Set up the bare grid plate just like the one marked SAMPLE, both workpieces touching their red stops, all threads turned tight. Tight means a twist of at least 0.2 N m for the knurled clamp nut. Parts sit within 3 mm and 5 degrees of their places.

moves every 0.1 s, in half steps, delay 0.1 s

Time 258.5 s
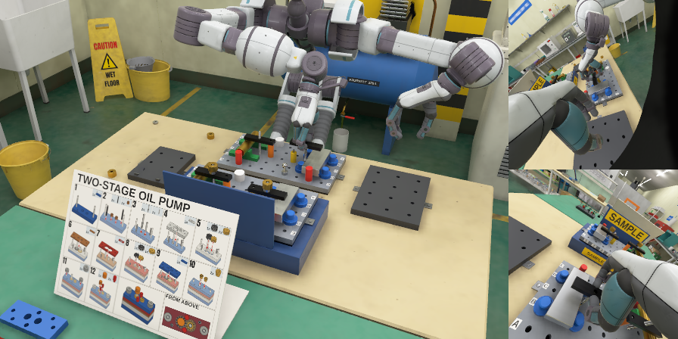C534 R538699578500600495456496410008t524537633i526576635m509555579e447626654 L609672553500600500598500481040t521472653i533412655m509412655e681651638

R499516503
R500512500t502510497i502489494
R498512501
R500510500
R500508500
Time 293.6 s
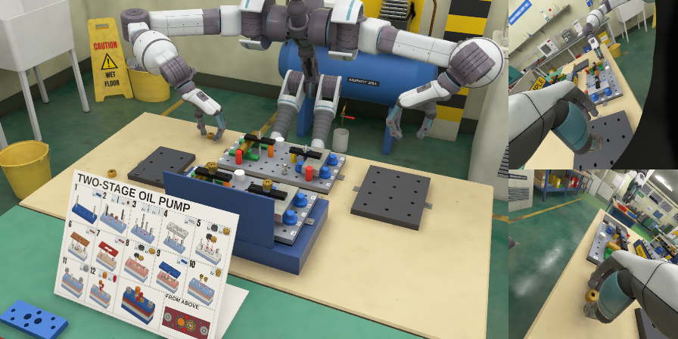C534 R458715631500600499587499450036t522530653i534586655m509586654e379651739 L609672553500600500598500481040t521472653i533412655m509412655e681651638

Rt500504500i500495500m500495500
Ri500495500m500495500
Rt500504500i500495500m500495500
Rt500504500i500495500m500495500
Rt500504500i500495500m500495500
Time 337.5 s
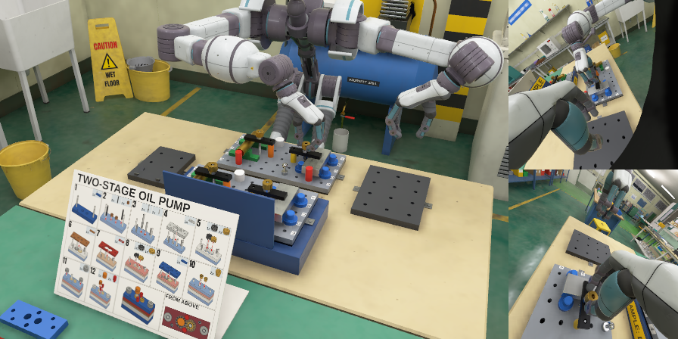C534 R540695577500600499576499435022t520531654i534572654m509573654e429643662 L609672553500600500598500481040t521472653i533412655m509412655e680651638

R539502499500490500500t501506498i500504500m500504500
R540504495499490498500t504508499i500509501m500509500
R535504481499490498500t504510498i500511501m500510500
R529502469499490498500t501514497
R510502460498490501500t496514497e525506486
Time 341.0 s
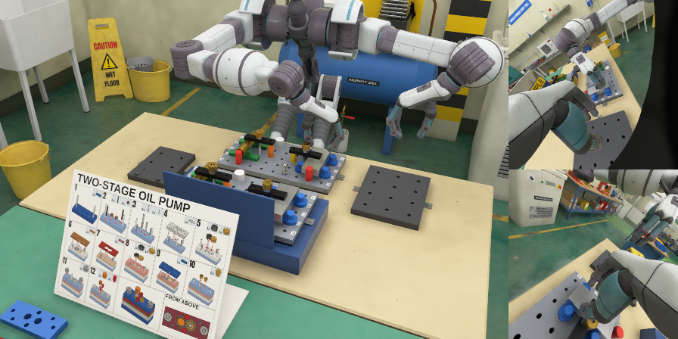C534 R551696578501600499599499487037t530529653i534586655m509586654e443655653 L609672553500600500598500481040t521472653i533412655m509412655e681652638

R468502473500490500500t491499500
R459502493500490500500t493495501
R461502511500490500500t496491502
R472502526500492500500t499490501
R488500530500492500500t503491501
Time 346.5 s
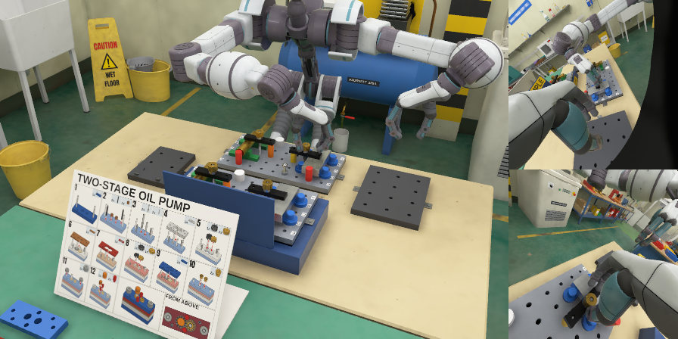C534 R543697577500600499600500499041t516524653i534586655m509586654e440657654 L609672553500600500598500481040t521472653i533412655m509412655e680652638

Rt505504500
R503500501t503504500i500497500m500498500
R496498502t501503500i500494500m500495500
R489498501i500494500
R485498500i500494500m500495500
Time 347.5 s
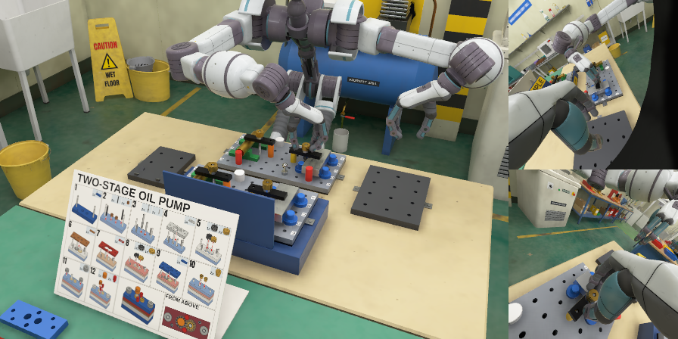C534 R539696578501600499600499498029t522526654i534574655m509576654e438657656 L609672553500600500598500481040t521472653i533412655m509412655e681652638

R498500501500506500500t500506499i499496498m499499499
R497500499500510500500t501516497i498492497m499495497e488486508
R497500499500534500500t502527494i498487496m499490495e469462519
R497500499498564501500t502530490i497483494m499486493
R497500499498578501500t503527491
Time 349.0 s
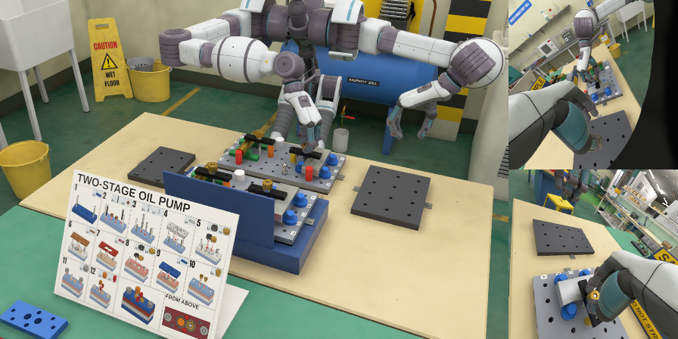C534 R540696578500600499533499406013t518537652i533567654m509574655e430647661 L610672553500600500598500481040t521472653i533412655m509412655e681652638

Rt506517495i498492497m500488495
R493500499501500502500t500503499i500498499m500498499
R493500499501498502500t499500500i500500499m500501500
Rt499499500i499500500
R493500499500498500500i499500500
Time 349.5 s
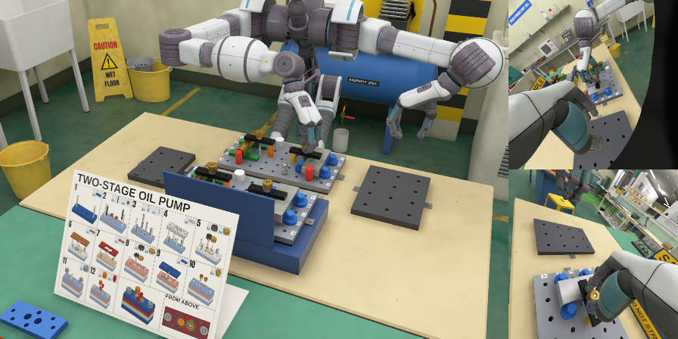C534 R540696578499600499535499406016t519536652i534569654m509576655e430647661 L609672553500600500598500481040t521472653i533412655m509412655e680652638

R493500499500496500500t500499500i499500500m500500499
R495502498500484500500t500496500i499502499m500503500e490496507
R495502498500458500500t501492500i500509498m500508499
R496500500502436499500t502495501i500514499e486512509
R496500500502426499500t502499501i499513499m500503500
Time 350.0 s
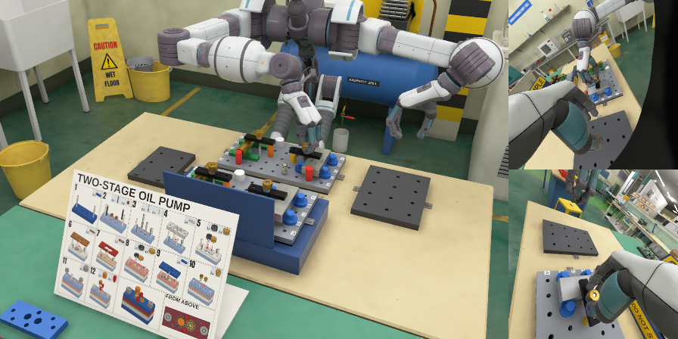C534 R540696578499600498548499412026t519532652i534575654m509580655e428647662 L609672553500600500598500481040t521472653i533412655m509412655e680652638

R499498498502424499500t502502501i499505501
R502502499501424497500t501503500i500499501e516540488
R502500499501422497500e530530479
R500500500502418499500i500498500
R502498499502414499500e561532465
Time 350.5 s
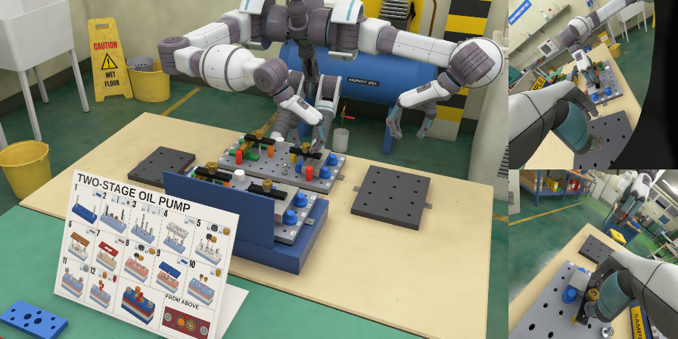C534 R539697578500600498592500462032t521532653i534584655m509583655e430654660 L609672553500600500598500481040t521472653i533412655m509412655e681652638

R502500499502408499500i500499500
R504500498502402499500e596508451
R504500500502430499500
R504498500503468501500
hold
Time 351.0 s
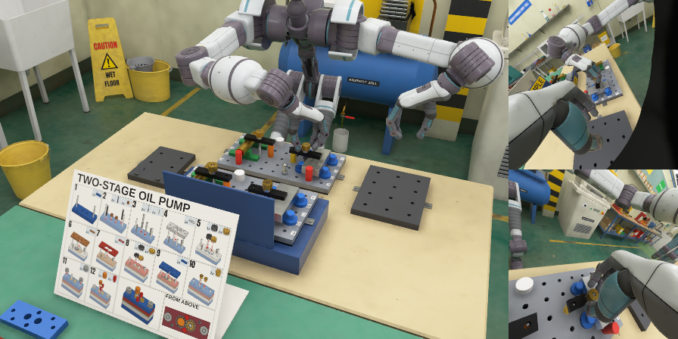C534 R539697578502600499594499533031t521532653i534583655m509583655e448660651 L609672553500600500598500481040t521472653i533412655m509412655e680652638

hold
Ri500499500m500498500
Rt500503501i500495500m500495500
Rt500504501m500495500
Rt500504500i500495500m500494500
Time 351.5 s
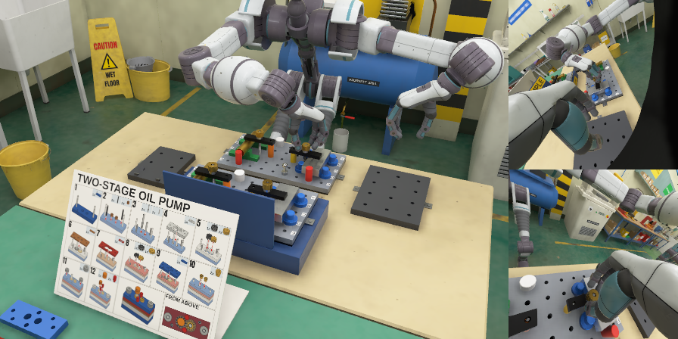C534 R539696578501600500592499539028t521533653i534582655m509581655e449659650 L609672553500600500598500481040t521472653i533412655m509412655e680652638

Rt500506500i500495500m500494500
Rt500501500i500495500m500494500
Ri500495500m500499500
Rt501506498i500498499m500497498
Rt502520495i499494498m500492496
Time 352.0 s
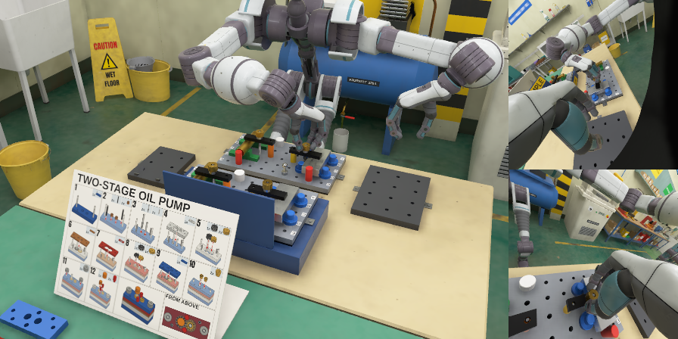C534 R539696578501600500592499539019t521535654i534575655m509575656e449659650 L609672553500600500598500481040t521472653i533412655m509412655e680652638

Rt503527491i498490496m499488494
R500500500500504500500m499488495
R500500500500534500500t503527491i498488496m499487494
R500500500498572501500t504530489i497487495m499485493e426494535
R500500500498592501500t505533488i497486495m499484493e412470543
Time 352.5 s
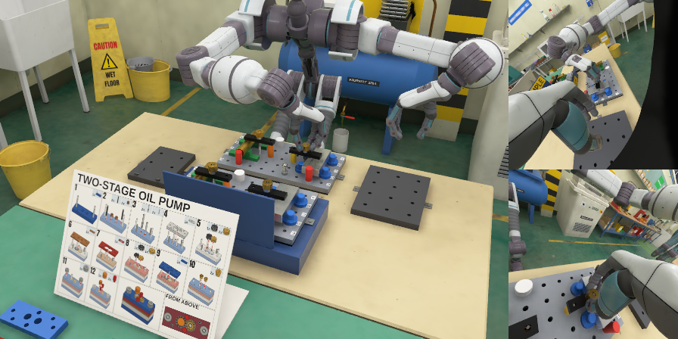C534 R539697578500600500597500524015t519539653i534573654m509574654e447660651 L609672553500600500598500481040t521472653i533412655m509412655e680652638

R500500500497590499500t508533488e419454544
R500500500499584498500t510532488
R499500498499578498500t513532488i497487495m499483492e454444530
R499500498497574499500
R499500498497572499500
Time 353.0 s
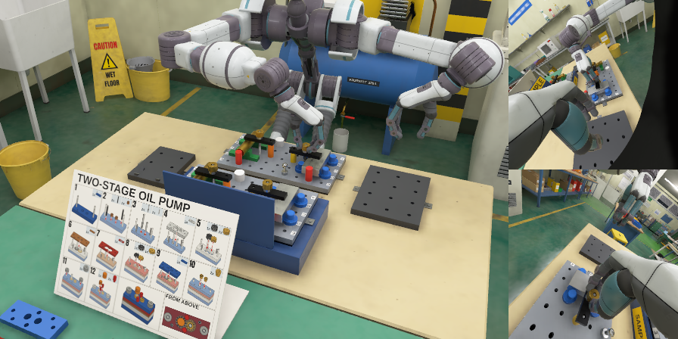C534 R539697578499600500587500450012t513541652i534571654m508574655e430649661 L609672553500600500598500481040t521472653i533412655m509412655e681652638

R499500498497574499500t517531489e493470508
R499500498498576501500e505512496
R499500498498576501500t519530489i496487495e514548487
R499498498498560501500e517548485
R502498499498530501500t521530489i496485494
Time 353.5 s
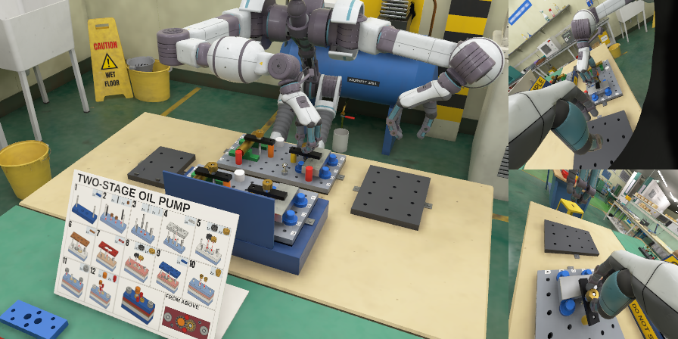C534 R539697578500600499539499408010t512542652i535573654m508571653e428646662 L609672553500600500598500481040t521472653i533412655m509412655e681652638

Ri496482493m500491496
Rt521530488
Rt517529490m500493497
Rt510514496i497492497m500496498
R505498502501498502500t499500500i499500500m499500500
R505498502503496501500t500499500i500501500m500501500
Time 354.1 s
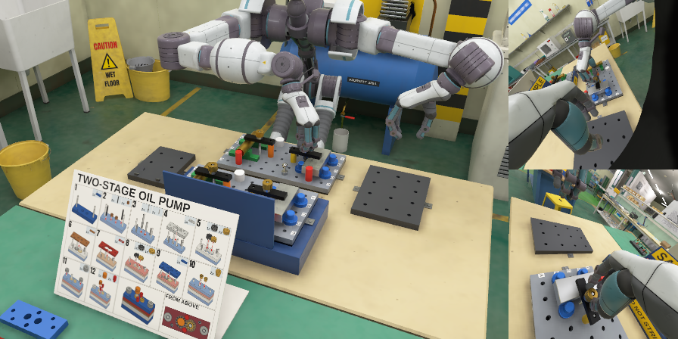C534 R539696578500600498533498406009t512542652i535574655m508568652e429650661 L609672553500600500598500481040t521472653i533412655m509412655e680651638

R505498502503496501500i500501500
R505500502500496500500t502500500i500501500m500501500
R506498504500494500500t502499500i500501500m500502500
R504488505t503495500i500505500m500507500
R504474503t507491501i499509500m501514501
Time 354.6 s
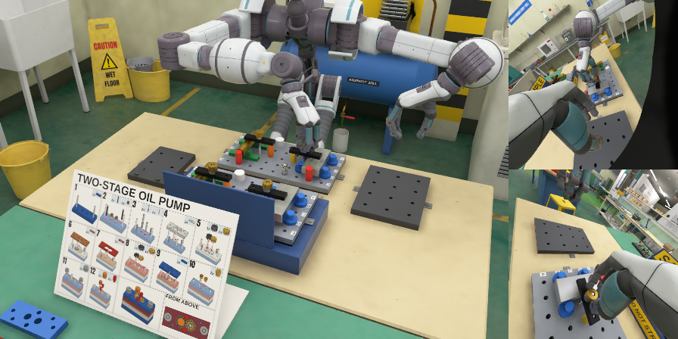C534 R539696578499600498537499407014t512539652i536577655m507571653e429650661 L609672553500600500598500481040t521472653i533412655m509412655e681651638

R501456502t510487501i498511500m502519501
R495442504t506489501i499510500m502517501
R475434514t503491501i499509500
R454432524i500505500e464466528
R430440535e447470542
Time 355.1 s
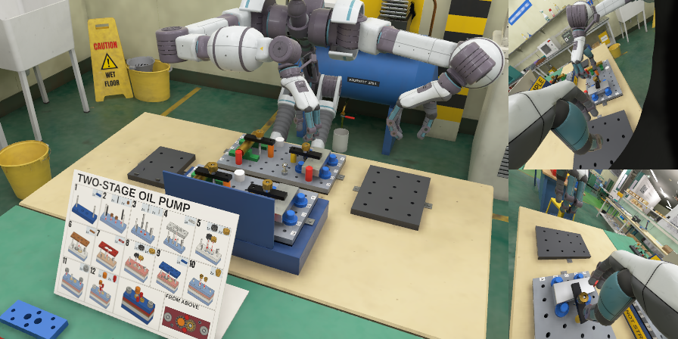C534 R536683580499600498537499407048t521524653i534592655m510593654e428645662 L610672553500600500598500481040t521472653i533412655m509412655e681651638

R416454543502502499500e435480555
R407468548e427490565
R404480549e428496569
R404488549503502501500e428504573
R403492547e429504579
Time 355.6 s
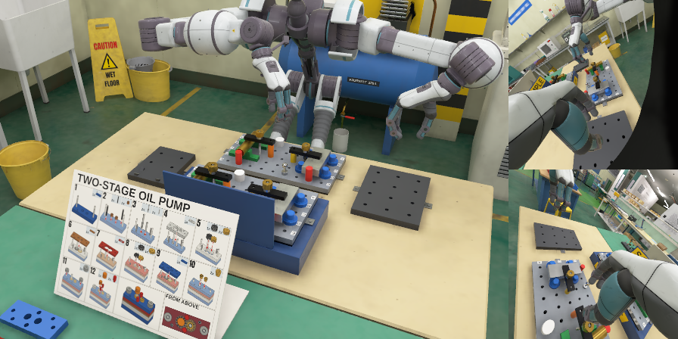C534 R513673592500600498536498407051t521522654i534593655m510594654e411640677 L609672553500600500598500481040t521472653i533412655m509412655e680652638

R402498550e434508581
R400500551504502500500e438510584
R402502550e441512587
R404500549502502499500e446508592
R404500549
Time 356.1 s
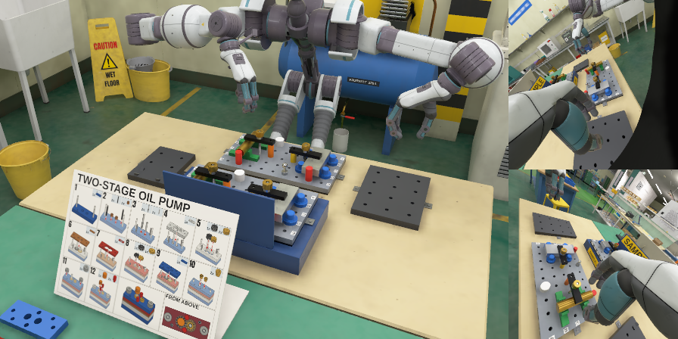C534 R488672605500600499534499406051t521522654i534593655m510594654e394642700 L609672553500600500598500481040t521472653i533412655m509412655e681652638

R404498549
R411500546
R422500541e472506577
R434502533503502501500e477500568
R445500528
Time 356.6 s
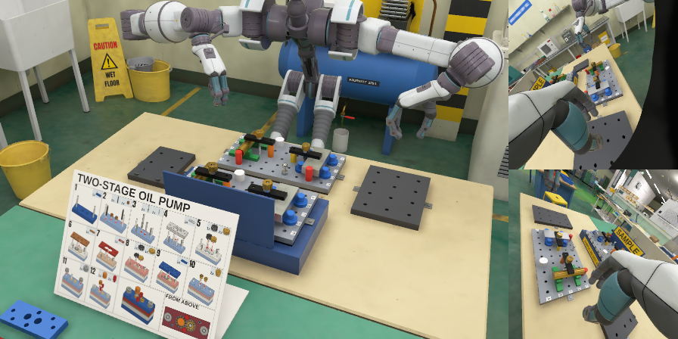C534 R465672618500600499534499406051t521522654i534593655m510594654e383646724 L609672553500600500598500481040t521472653i533412655m509412655e681652638

R463500520
R484500508
hold
hold
hold
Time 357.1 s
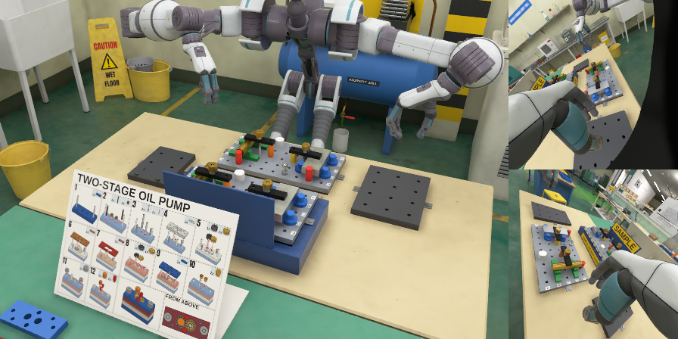C534 R459672621500600500533500406051t521522654i534593655m510594654e381646732 L609672553500600500598500481040t521472653i533412655m509412655e681652638

hold
hold
hold
hold
hold
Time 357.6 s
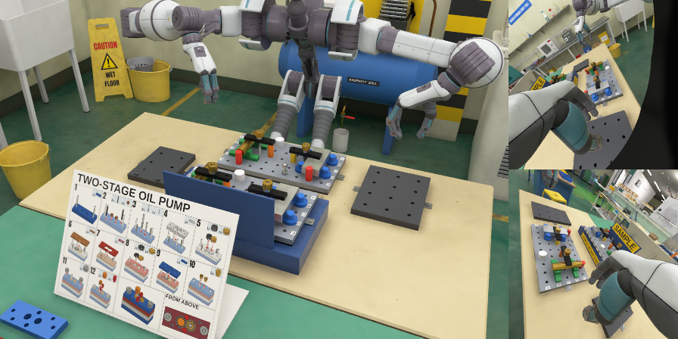C534 R459672621499600500533500406051t521522654i534593655m510594654e381646732 L609672553500600500598500481040t521472653i533412655m509412655e680652638

hold
hold
hold
hold
hold
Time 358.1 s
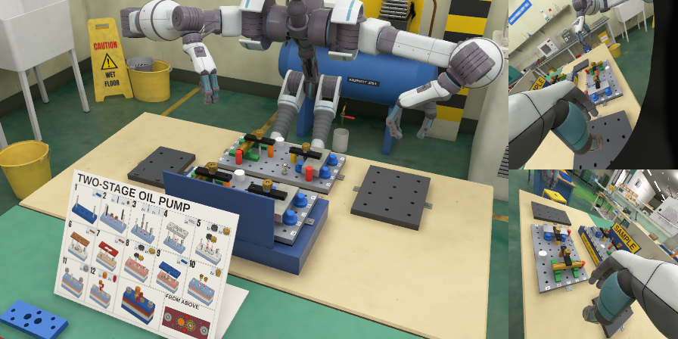C534 R459672621499600500533500406051t521522654i534593655m510594654e381646732 L609672553500600500598500481040t521472653i533412655m509412655e680652638

done
